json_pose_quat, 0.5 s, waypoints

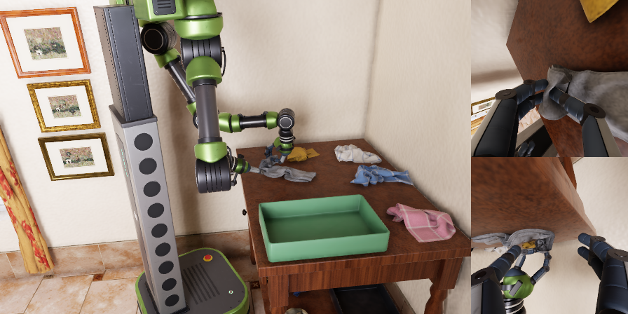R 319 -64 824, 69 46 -56, -55 84 0, 89, tips 0 -54 146, 12 52 147, -12 53 147. L 463 -6 818, -16 64 -75, 26 -71 -66, 0, tips 0 7 141, 12 -10 145, -12 -10 145. Base. Camera -327 -1252 1542, 39 81 -43, 89 -46 -5
{"right": {"position": [0.319, -0.064, 0.824], "rotation": [0.447, -0.253, 0.847, 0.136], "gripper": 0.089, "thumb": [0.000, -0.054, 0.146], "index": [0.012, 0.052, 0.147], "middle": [-0.012, 0.053, 0.147]}, "left": {"position": [0.463, -0.006, 0.818], "rotation": [0.353, -0.923, -0.149, 0.028], "gripper": 0.000, "thumb": [0.000, 0.007, 0.141], "index": [0.012, -0.010, 0.145], "middle": [-0.012, -0.010, 0.145]}, "base": [0.000, 0.000, 0.000]}

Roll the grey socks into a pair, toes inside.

{"right": {"index": [0.012, 0.053, 0.147]}, "left": {"position": [0.469, -0.024, 0.813], "rotation": [0.472, -0.867, -0.158, 0.026], "thumb": [0.000, -0.014, 0.128], "index": [0.012, 0.010, 0.135], "middle": [-0.012, 0.010, 0.135]}}
